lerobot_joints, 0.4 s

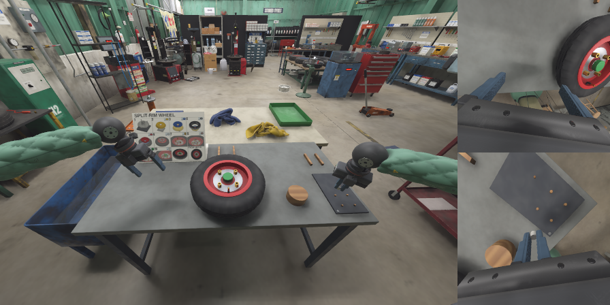R joints 61 90 -74 131 -109 77 -98, 538 -503 898, 15 -9 -99, -62 -78 -3, 12. L joints 74 72 -77 125 -83 76 48, 603 301 968, 0 -34 -94, -6 -94 34, 110. Torso joints 657. Base. Camera 144 -5 1427, 78 -4 -63, -5 -100 0
{"right_j1.pos": 61.0, "right_j2.pos": 89.6, "right_j3.pos": -74.0, "right_j4.pos": 130.5, "right_j5.pos": -108.6, "right_j6.pos": 77.1, "right_j7.pos": -97.6, "right_grip.pos": 11, "left_j1.pos": 73.9, "left_j2.pos": 72.1, "left_j3.pos": -76.5, "left_j4.pos": 125.4, "left_j5.pos": -83.0, "left_j6.pos": 75.6, "left_j7.pos": 47.9, "left_grip.pos": 100, "t1.pos": 656.9, "forward.pos": 0.0, "left.pos": 0.0, "turn_left.pos": 0.0}

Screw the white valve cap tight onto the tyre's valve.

{"right_j1.pos": 71.8, "right_j2.pos": 81.1, "right_j3.pos": -80.3, "right_j4.pos": 134.7, "right_j5.pos": -113.8, "right_j6.pos": 81.2, "right_j7.pos": -107.7, "right_grip.pos": 9, "left_j1.pos": 74.0, "left_j2.pos": 72.2, "left_j3.pos": -76.5, "left_j4.pos": 125.5, "left_j5.pos": -83.0, "left_j6.pos": 75.7, "left_j7.pos": 47.9, "left_grip.pos": 100, "t1.pos": 656.2, "forward.pos": 0.0, "left.pos": 0.0, "turn_left.pos": 0.0}
